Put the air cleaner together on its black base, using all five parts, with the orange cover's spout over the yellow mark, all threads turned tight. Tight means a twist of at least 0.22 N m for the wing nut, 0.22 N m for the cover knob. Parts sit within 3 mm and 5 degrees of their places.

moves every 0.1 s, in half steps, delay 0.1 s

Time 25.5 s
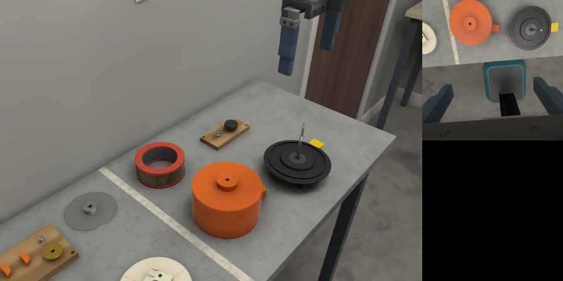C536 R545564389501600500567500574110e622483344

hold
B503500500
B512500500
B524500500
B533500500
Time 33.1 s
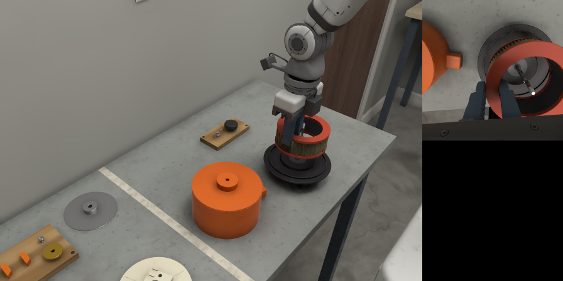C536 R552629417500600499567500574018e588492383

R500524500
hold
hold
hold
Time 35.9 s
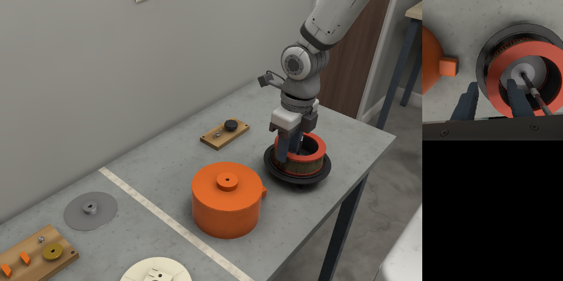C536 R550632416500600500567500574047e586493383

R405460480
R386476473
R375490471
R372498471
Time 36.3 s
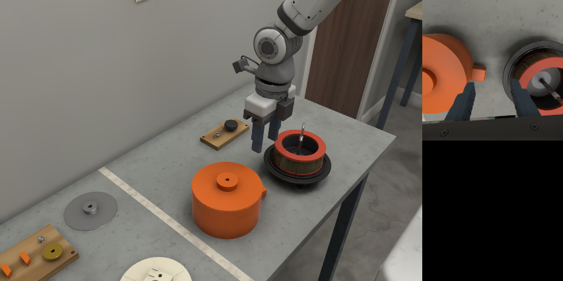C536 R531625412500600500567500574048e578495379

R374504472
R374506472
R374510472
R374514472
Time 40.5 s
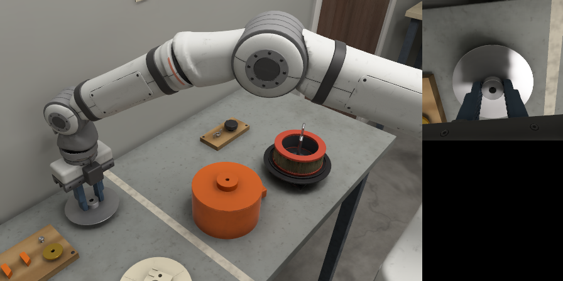C536 R447647394500600500567500574029e529549374

R594428527
R605434529
R611442531
R612448533
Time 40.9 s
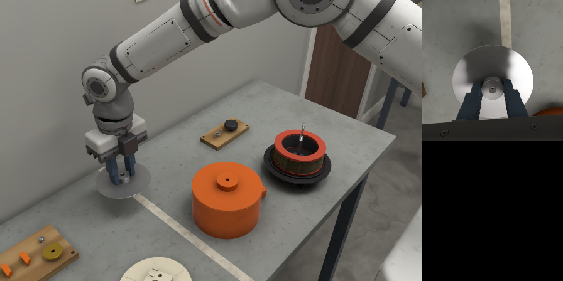C536 R468634400499600500567500574029e543524376

R615452532
R615454532
R616456535
R616458535
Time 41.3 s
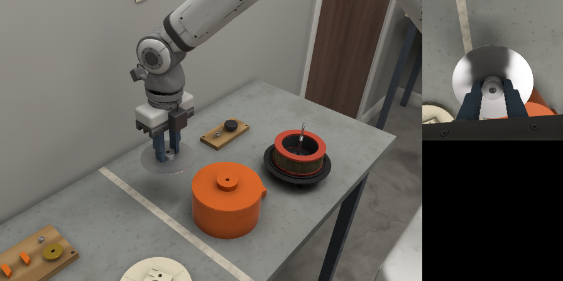C536 R492624407499600500567501574029e559507378

R617460533
R618460534
R618462534
R618464534501500498500
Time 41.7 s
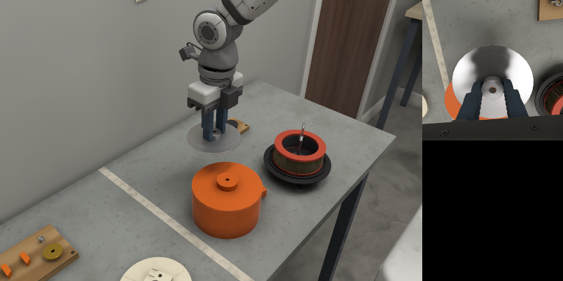C536 R516616413499600499567501574029e576496378

R618468534
R620472536
R622478537
R620484536
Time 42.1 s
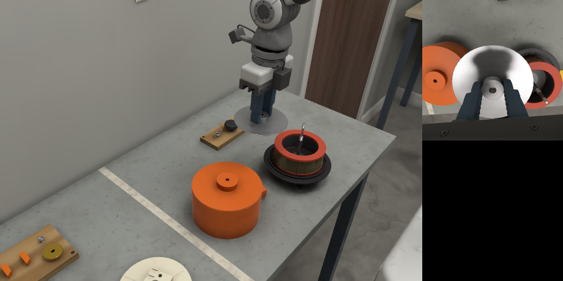C536 R541610420499600500567501574029e592488376

R608500532
R589516528
R555530520
R526534512
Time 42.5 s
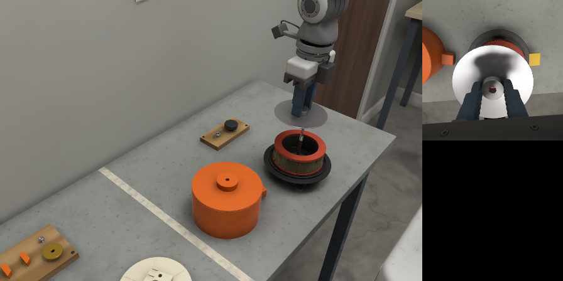C536 R559613425499600500567501574029e600486377

R508524503
hold
hold
hold
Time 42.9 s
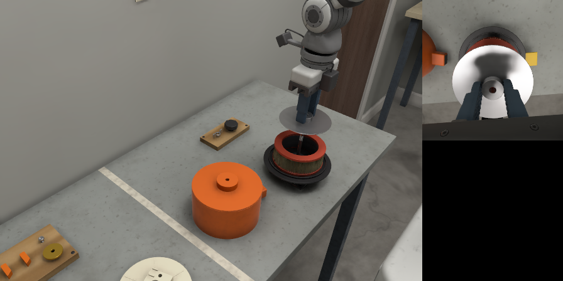C536 R560616426500600500567500574029e599487378

hold
hold
R500506500
R500514500
R500520500
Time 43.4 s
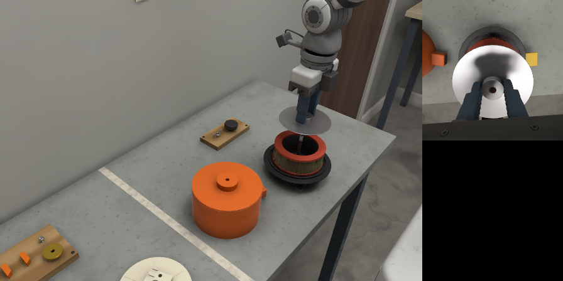C536 R560617426500600500567500574029e598488379

R500518500
R500510500
hold
hold
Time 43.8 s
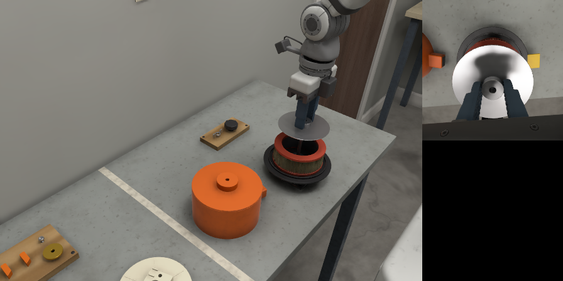C536 R560620426500600500567500574029e597488381

hold
R500518500
R500540500
R500554500
R500552500
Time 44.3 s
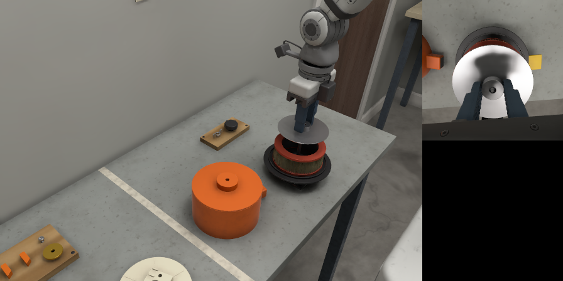C536 R560625426500600500567500574029e593491385

R501540498
R502528501500500500519
R500514500
hold
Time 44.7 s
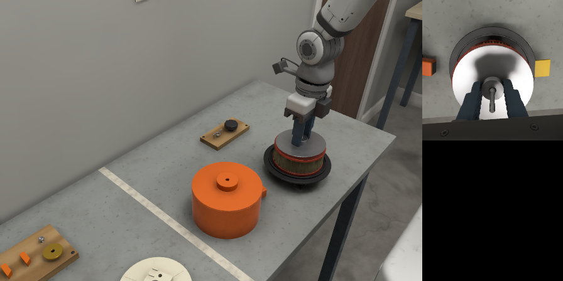C536 R560633426500600500567500574034e590494390

hold
hold
hold
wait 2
R500474500500500500484
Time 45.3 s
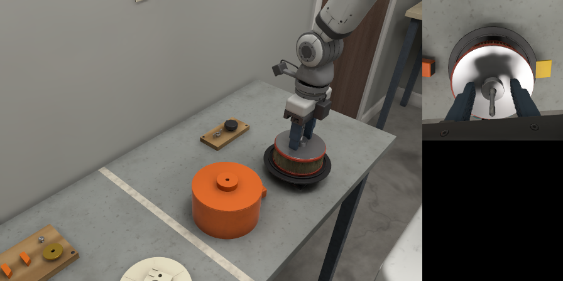C536 R560633426500600500567500574048e590494390

R499444502500498500500
R494408505500490500500
R485392511500480500500
R465406524500462500500
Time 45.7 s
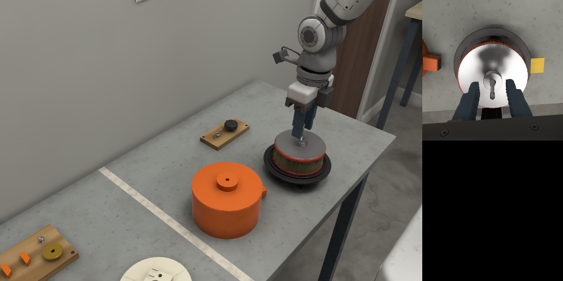C536 R559620426500600500564500577032e597488380

R446438537500444500500
R421484554501422498500
R406522565501406498500
R402554567500394500500
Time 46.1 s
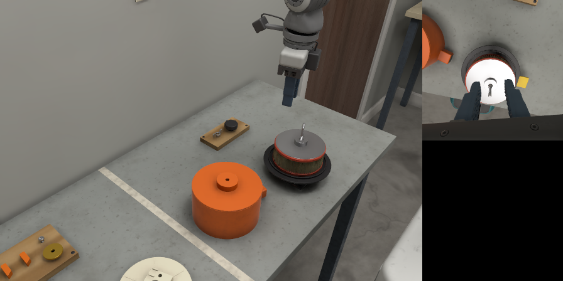C536 R546610435500600500524500597032e591492385

R404570566500390500500
R408580564502398501500
R411584561502410501500
R416588557502430501500
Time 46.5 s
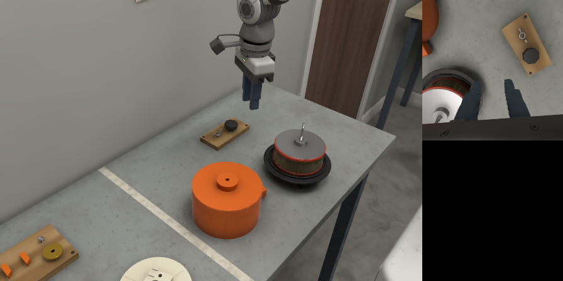C536 R527624449501600499452501588032e574507400

R428588551502450501500
R452576535502472501500
R475558517502486501500
R491530506
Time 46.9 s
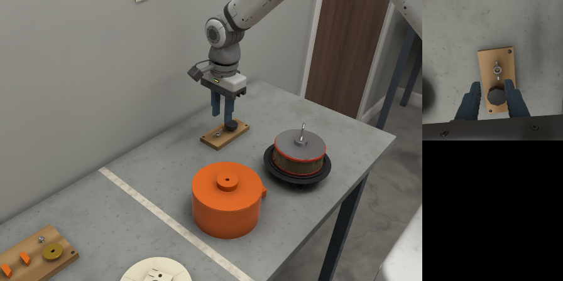C536 R514641458501600499427501568032e563523408

R499510502
hold
hold
R500520497
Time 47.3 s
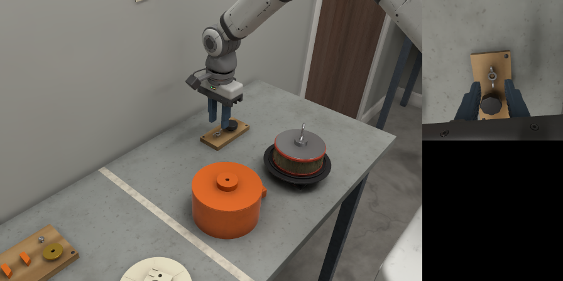C536 R513643458500600500426500567032e563523409

R498540496
R498544496
R498534499
R501518498
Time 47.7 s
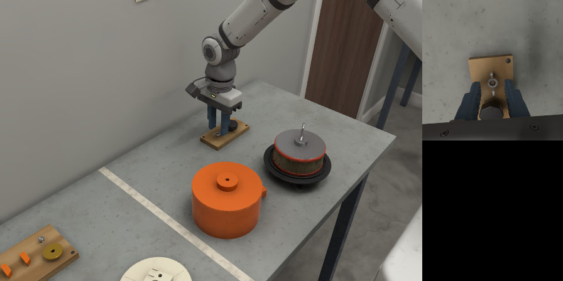C536 R513650458501600500426500567032e561528410

hold
hold
R500500500500500500477
hold
hold
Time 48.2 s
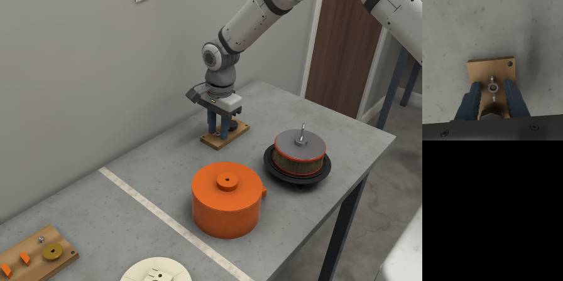C536 R513652458500600500426500567027e561528411

hold
hold
hold
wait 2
R503478500
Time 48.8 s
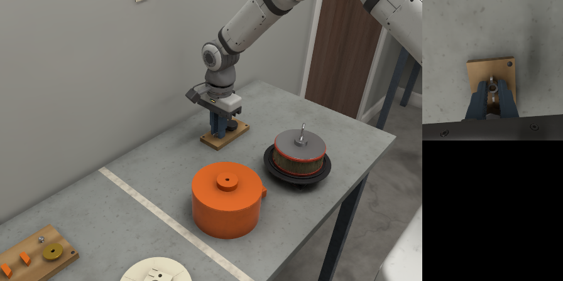C536 R513652458500600500426500567014e561528411

R504454498500498500500
R515428489500490500500
R532416476500482500500
R554418463500468500500
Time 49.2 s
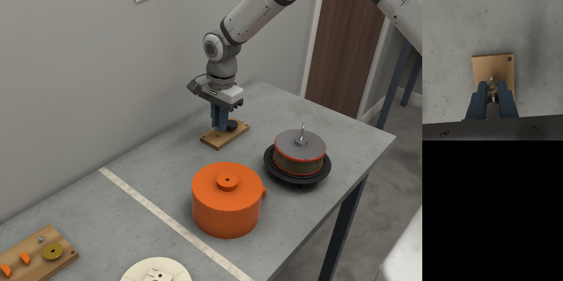C536 R515642456500600500423500564014e566519406

R574428450500454500500
R586434444500438500500
R587436442500426497500
R588440440500416497500
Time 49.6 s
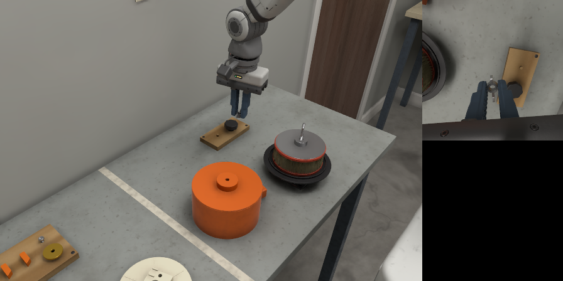C536 R530627446499600500405499532014e579502395

R588442440500410497500
R589446439500418500500
R588454440500430500500
R578474448500446497500
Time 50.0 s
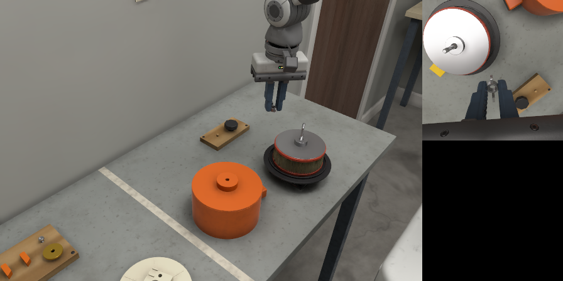C536 R548615433499600500403499474014e594489382

R562494459500460497500
R538516476498478499500
R518526489500490500500
R505522496500496500500
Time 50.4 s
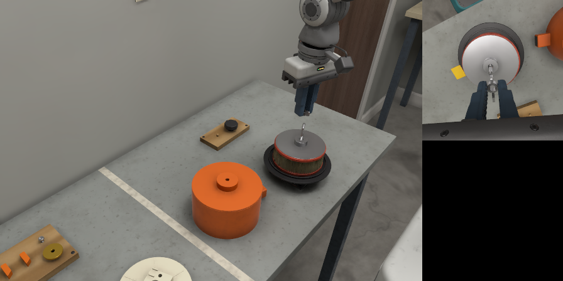C536 R559615426500600500413500451014e599487378

hold
hold
hold
hold
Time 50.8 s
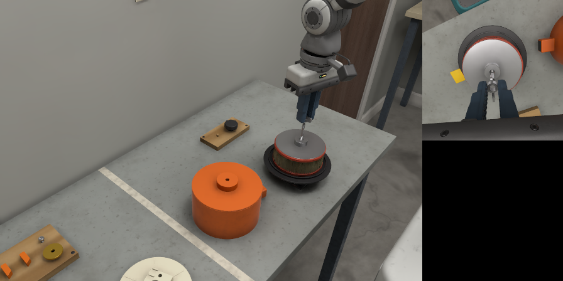C536 R560617426500600500413500450014e598487379

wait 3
R499498502
hold
R500500500
hold
R501504498
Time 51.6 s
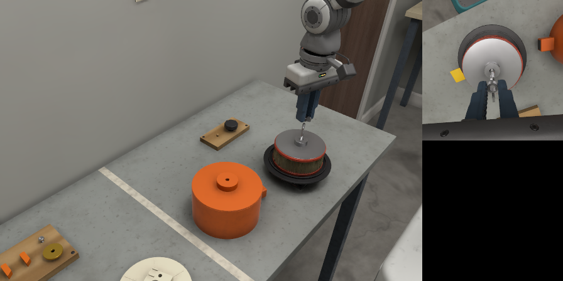C536 R560617426500600500413500450014e598487379

R501510498
R501516498
R500518500
R500514500
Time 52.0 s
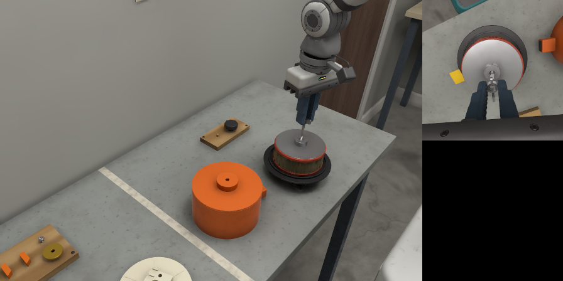C536 R560619426500600500413500450014e597488381

R500508500
hold
hold
hold
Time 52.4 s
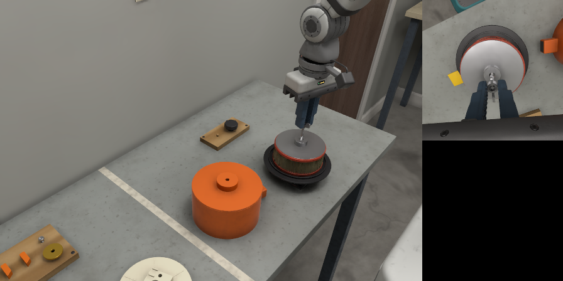C536 R560621426500600500413500450014e596489381

R500514500
R500530500
R500536500
R500532500
R500524500
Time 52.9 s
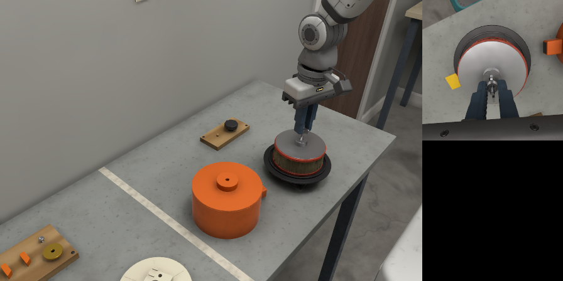C536 R559626426500600500413500450014e593491385

R501516498500508500500
R500508500500546500500
R500506500500590500500
R500506500499614502500
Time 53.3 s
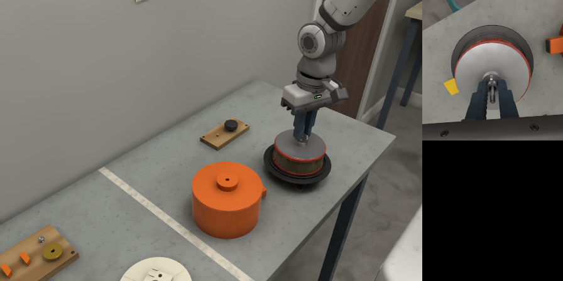C536 R560628426500600500405500469014e592492386

R500506500499620502500
R500506500499620502500
R500506500497620500500
R500506500497620500500
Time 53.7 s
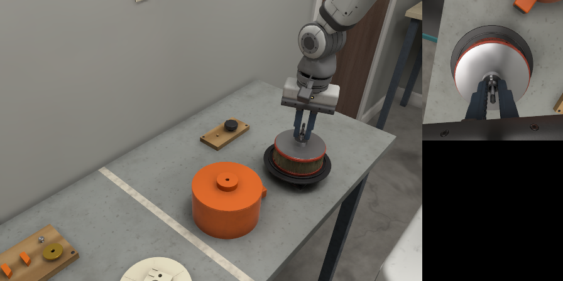C536 R560629426500600500414500550014e592492387

R500506500497622500500
R500506500500622500500
R500506500500620500500
R500504500499620502500
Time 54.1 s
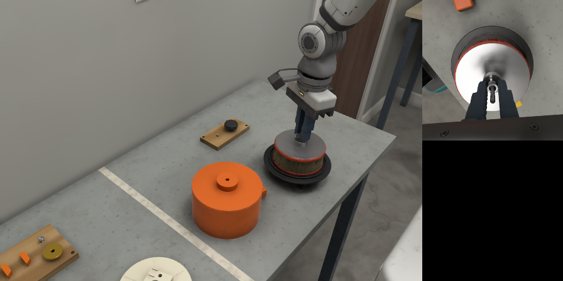C536 R560629425500600500481500598014e592492386

R500504500499620502500
R499504502499620502500
R499504502497620500500
R499504502497622500500
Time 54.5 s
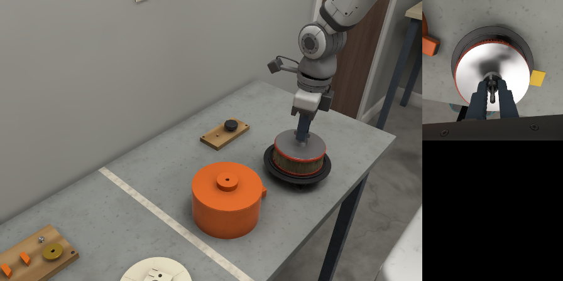C536 R560629425500600500569500572014e592492387

R499504502500622500500
R499504502500620500500
R499504502499620502500
R499504502499620502500
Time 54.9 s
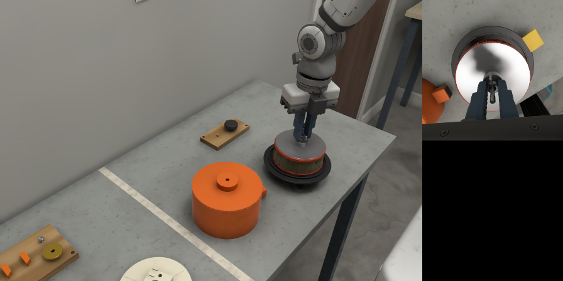C536 R560629425500600500600500506014e592492387

R499504502499620502500
R499504502500620500500
R499504502500622500500
R500504500500620500500
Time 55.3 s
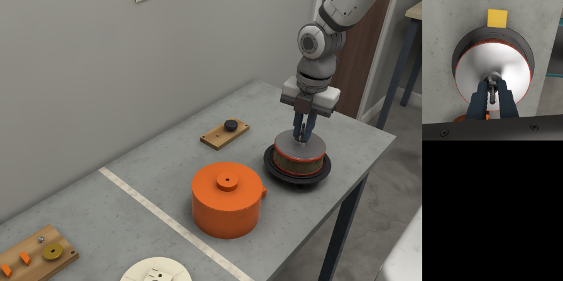C536 R560629425500600500571500429014e592492387

R500504500500620503500
R499504502500620503500
R499504502499622502500
R500504500499622502500
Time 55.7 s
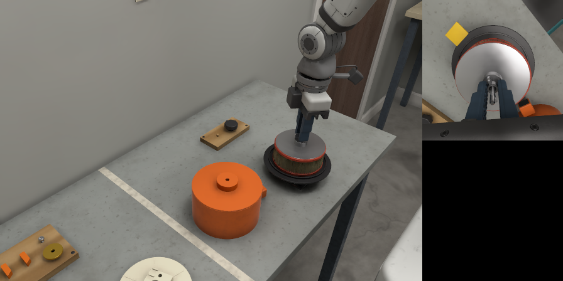C536 R560629425500600500494500400014e592492387

R499504502500612500500
R500504500500572500500
R500504500500530500500
hold
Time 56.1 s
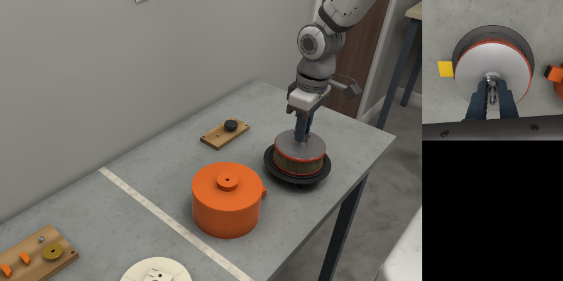C536 R560629426500600500436500423014e592492387

hold
R500504500498500499532
hold
hold
